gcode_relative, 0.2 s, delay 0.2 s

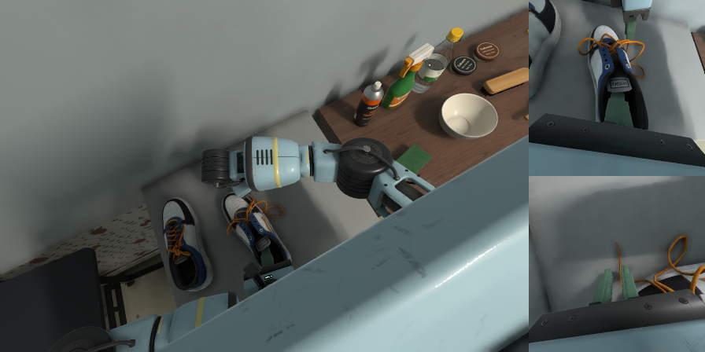R 570 -77 33, -1 -24 -97, -100 7 -1, 16. L 373 2 79, 65 -24 -72, -33 -94 2, 0. Base. Camera 307 -37 744, 33 -11 -94, -59 -80 -11

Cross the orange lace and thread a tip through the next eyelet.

T1 G91 G1 X-0.2 Y-1.0 Z-1.9 A0.0 B0.0 C-0.6 S16.0
T2 G91 G1 X0.0 Y0.0 Z0.0 A0.0 B0.0 C0.0 S0.1
